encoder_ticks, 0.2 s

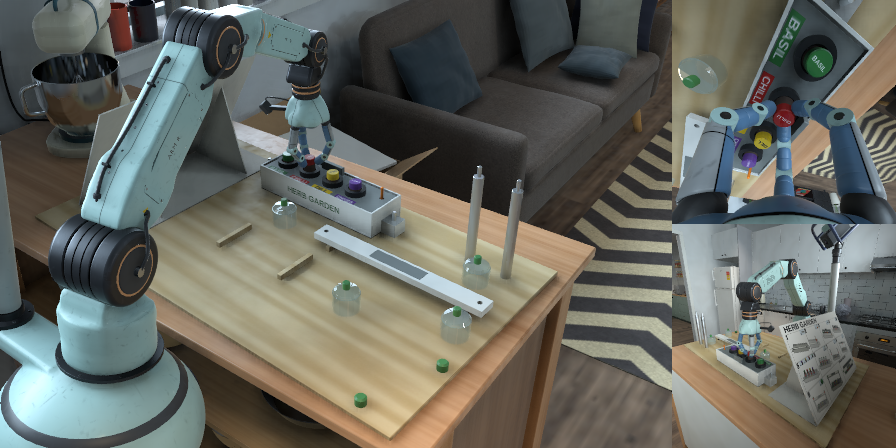R joints -10 36 72 -2 64 14, 586 102 104, 2 -1 -100, 100 -6 2, 22, tips 0 -19 146, 16 9 146, -16 9 146. Torso joints 280. Base. Camera -557 -840 889, 67 51 -54, 60 -80 0
1934,2461,2863,2025,2772,2211,22,0,-19,146,16,9,146,-16,9,146,280,0,0,2048

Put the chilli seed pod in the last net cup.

1934,2468,2874,2025,2753,2212,6,0,-13,144,9,5,143,-10,6,143,280,0,0,2048
